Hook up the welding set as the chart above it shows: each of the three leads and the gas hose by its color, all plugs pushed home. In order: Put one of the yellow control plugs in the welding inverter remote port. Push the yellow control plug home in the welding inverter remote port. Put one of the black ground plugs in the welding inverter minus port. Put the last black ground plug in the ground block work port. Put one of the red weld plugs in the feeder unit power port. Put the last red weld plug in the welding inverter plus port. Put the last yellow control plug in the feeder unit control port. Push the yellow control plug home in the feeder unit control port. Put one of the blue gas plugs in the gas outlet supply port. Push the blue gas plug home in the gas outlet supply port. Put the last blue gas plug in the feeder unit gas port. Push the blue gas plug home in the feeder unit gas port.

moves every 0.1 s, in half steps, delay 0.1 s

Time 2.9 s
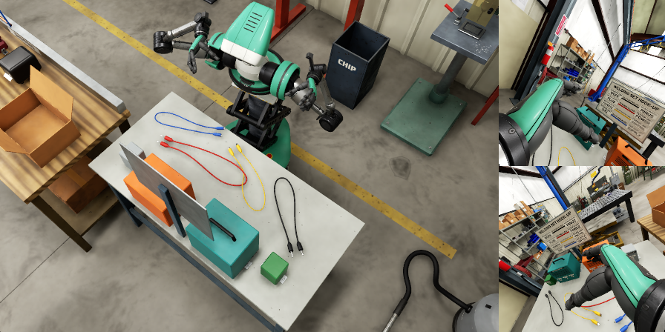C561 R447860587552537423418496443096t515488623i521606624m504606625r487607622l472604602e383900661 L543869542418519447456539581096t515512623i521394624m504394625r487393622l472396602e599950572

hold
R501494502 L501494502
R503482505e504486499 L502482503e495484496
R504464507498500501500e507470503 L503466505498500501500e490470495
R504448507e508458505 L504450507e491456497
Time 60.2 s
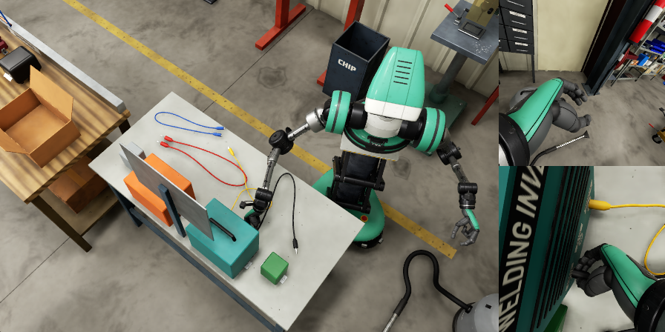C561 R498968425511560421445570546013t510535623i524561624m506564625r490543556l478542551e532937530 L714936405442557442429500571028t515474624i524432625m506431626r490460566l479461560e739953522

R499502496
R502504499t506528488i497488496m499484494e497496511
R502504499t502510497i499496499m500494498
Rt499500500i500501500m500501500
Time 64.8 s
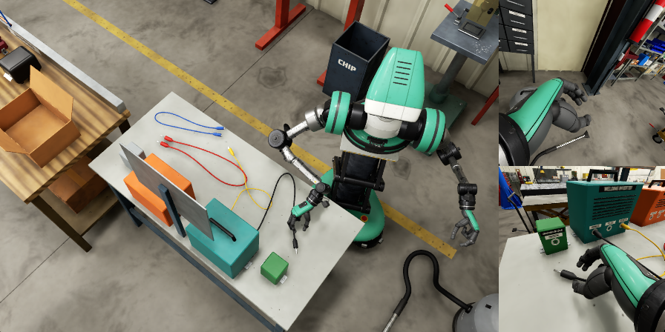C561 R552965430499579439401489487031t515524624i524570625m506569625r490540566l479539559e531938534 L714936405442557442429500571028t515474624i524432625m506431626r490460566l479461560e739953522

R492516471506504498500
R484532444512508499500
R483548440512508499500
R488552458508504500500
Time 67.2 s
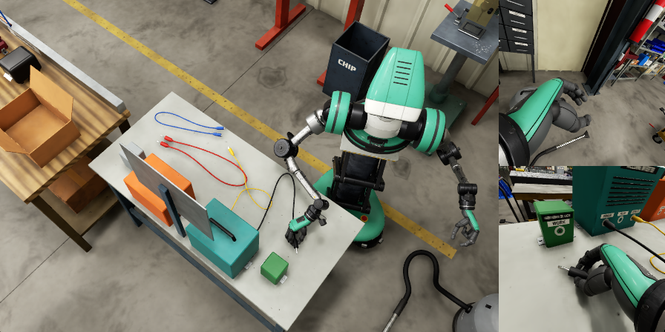C561 R548979419497584446401490491015t515534623i523563625m505564624r490540561l479539555e538943524 L714936405442557442429500571028t515474624i524432625m506431626r490460566l479461560e739953522

hold
Rr500501497l500501498
R502494499
R500476500499504498500
R499450498498508494500t503533484i498481492m500482492r499501499l500501499
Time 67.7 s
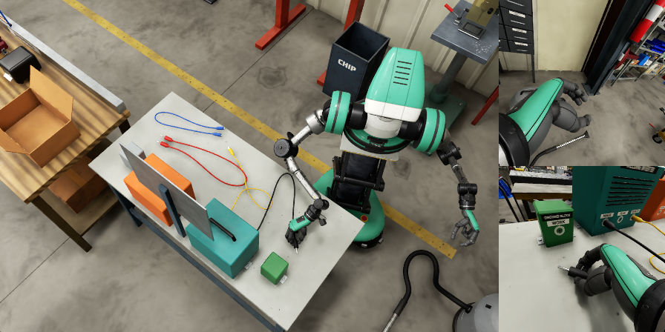C561 R549979420497584446401490491015t515534623i523563625m506563625r490541558l479540553e538943525 L714936405442557442429500571028t515474624i524432625m506431626r490460566l479461560e739953522

R499432498498512492500t502526489i498485494m500486494r499501499l500501498
R501430498497518488500i498484494m500485493
R501444496496526485500t502525490i498486495m499486494r500501499l500501499
R501464496495530483500r500502499e518502466
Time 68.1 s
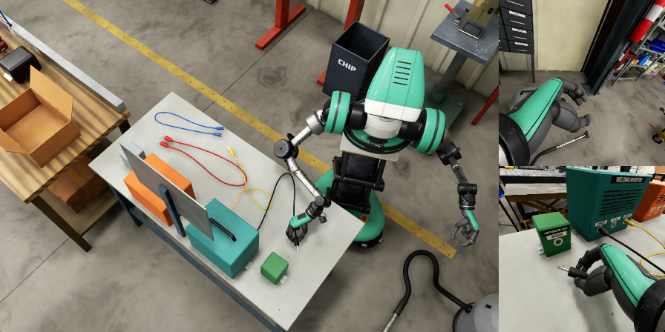C561 R548968419497584445400495499015t515533623i523563625m507564625r490542557l478541551e539942521 L714936405442557442429500571028t515474624i524432625m506431626r490460566l479461560e739953522

R499480496495532483500e520504467
R498490494495532483500e523506471
R499496496497532480500
R499500496495532481500
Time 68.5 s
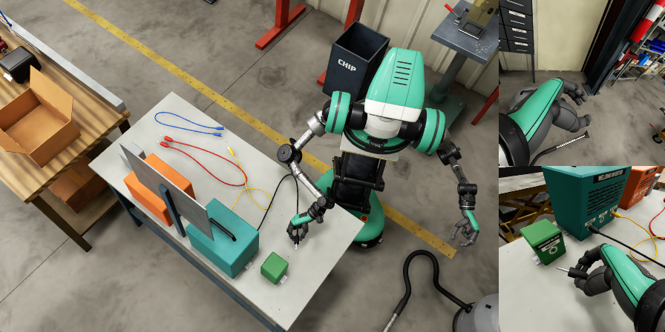C561 R548962418495582443403508521015t514533624i524562625m507564625r490543556l478542550e543943515 L714936405442557442429500571028t515474624i524432625m506431626r490460566l479461560e739953522

R499506496495532481500
R496510493495532483500
R490514486497532482500
R484518480495530483500
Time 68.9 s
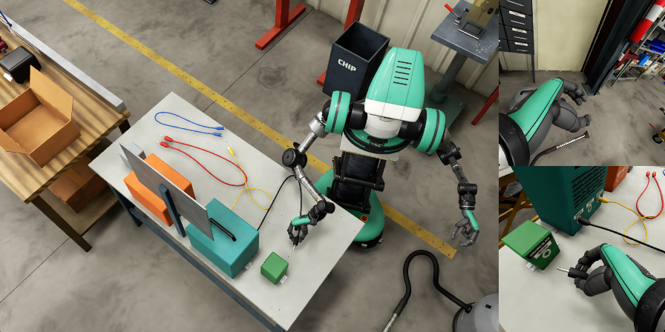C561 R548963417493581442412522541015t514533624i524562625m507564625r490543556l478542550e549945511 L714936405442557442429500571028t515474624i524432625m506431626r490460566l479461560e739953522

R478518473496528485500
R478518473497520488500
R481512478498514492500t505530487i497485495m499484493
R488506487t506534483i497483493m498482491
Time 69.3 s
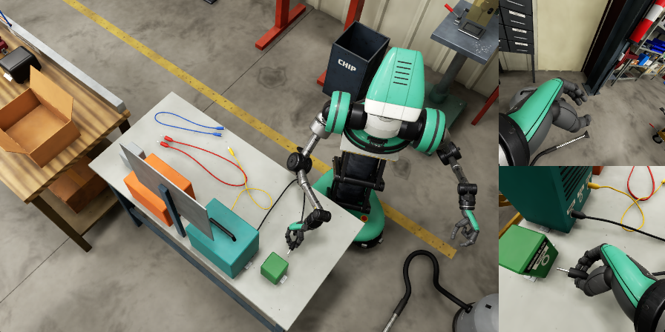C561 R544967412491581442424532556015t514533624i524562625m507564625r490543556l478542550e554945505 L714936405442557442429500571028t515474624i524432625m506431626r490460566l479461560e739953522

Rt506537480i497481492m498480490
Rt505531486i497485494m499483492
Rt505525489i497487495m500485493
hold
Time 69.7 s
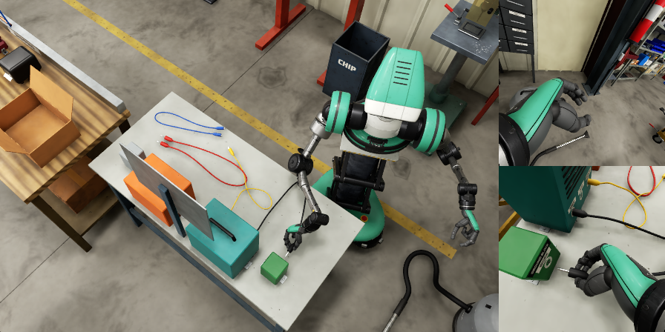C561 R542968410491580441426534558015t514533623i524562625m506564625r490543556l478542550e555944503 L714936405442557442429500571028t515474624i524432625m506431626r490460566l479461560e739953522

Rm499486494
hold
R495500497501504498500
R487498489507512494500
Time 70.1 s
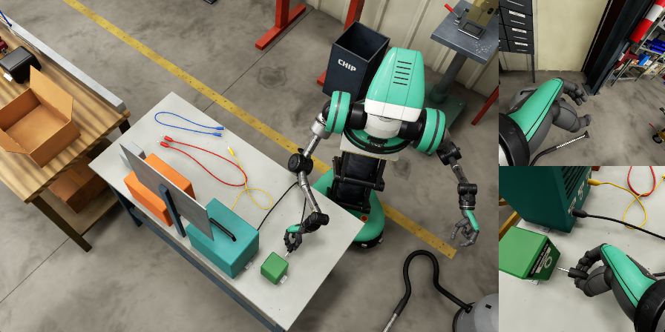C561 R542968410491580441426534558015t514533623i523562625m506564625r490543556l478542550e555944503 L714936405442557442429500571028t515474624i524432625m506431626r490460566l479461560e739953522

R483496482508516492500
R482496480507510494500t505528488i498486495m500485493
R483500482t504526489i498487495m500486494
R486498485
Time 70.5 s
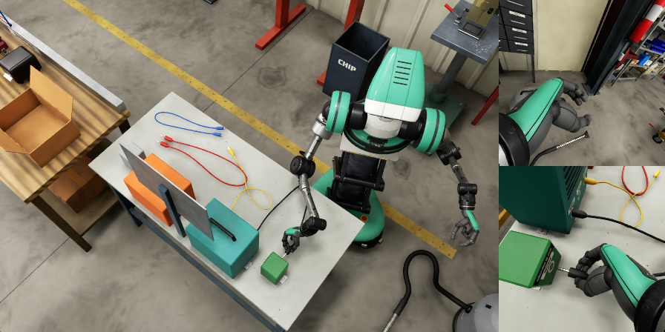C561 R539968407490583446432534565015t514533623i523562625m506564625r490543556l478542550e557941498 L714936405442557442429500571028t515474624i524432625m506431626r490460566l479461560e739953522

R488498487
R490498488
R490500488
R490498488
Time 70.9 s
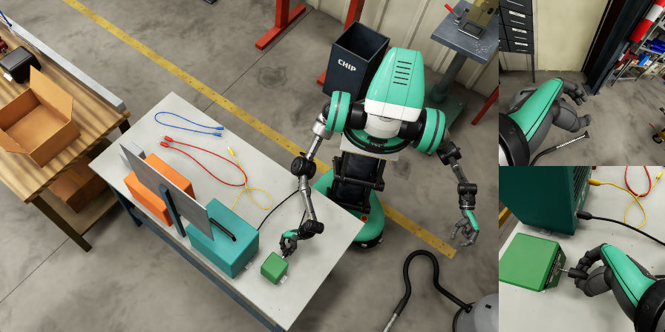C561 R536968404490584446432534565015t514533623i523562625m506564625r490543556l478542550e557938495 L714936405442557442429500571028t515474624i524432625m506431626r490460566l479461560e739953522

R490498488
R490498486t505528488i499486495m499485493
R487498483t506531486i498484494m499483492
R487498483t507535483i498482493m499481491
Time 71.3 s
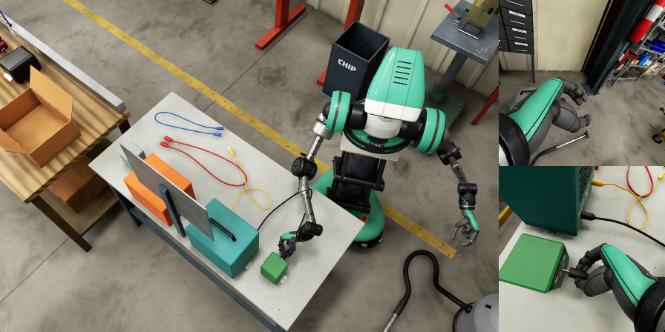C561 R535968402490584446432534566015t513533623i523562625m506564625r490543556l478542550e558937493 L714936405442557442429500571028t515474624i524432625m506431626r490460566l479461560e739953522

R489498482t508537481i497481492m499480490
R486498481
R483498478
R483498476
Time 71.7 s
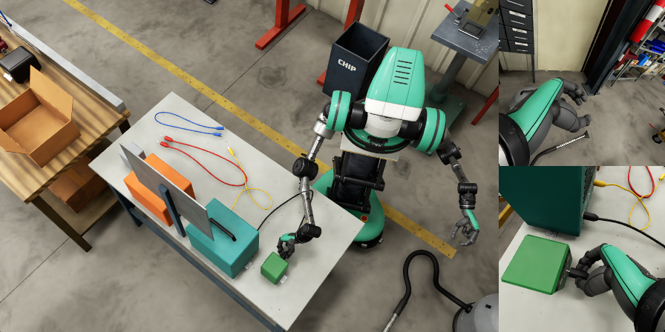C561 R533968400490584447433534566014t512534623i523562625m506564625r490543556l478542550e558935491 L714936405442557442429500571028t515474624i524432625m506431626r490460566l479461560e739953522

R486498479
R491498484
Rt508536481
hold
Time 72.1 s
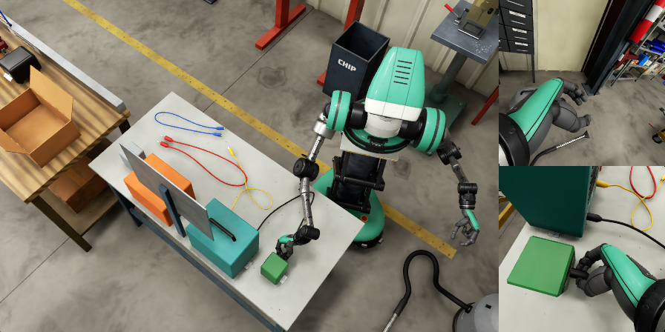C561 R532968398490584447433533566014t511534623i522562625m506564625r490543556l478542550e559933490 L714936405442557442429500571028t515474624i524432625m506431626r490460566l479461560e739953522

hold
R495498491e492496502
R496498495
R499500498
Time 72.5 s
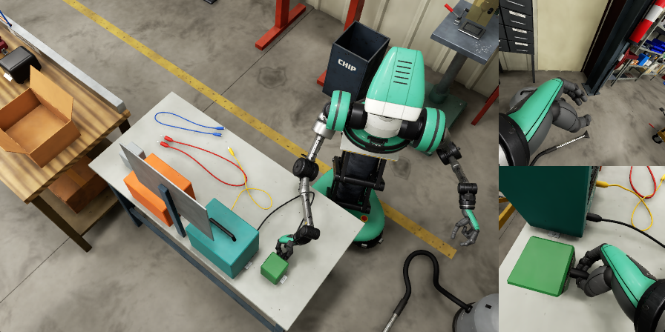C561 R532968398490584447433534566014t511534623i522563625m506564625r490543556l478542550e558933490 L714936405442557442429500571028t515474624i524432625m506431626r490460566l479461560e739953522

R501500502t506528488i499486495m499484493
Rt502510497i500495499m500494498
R500498500t499500500i500501500m500501500
Rt499499500i499501500m500501500
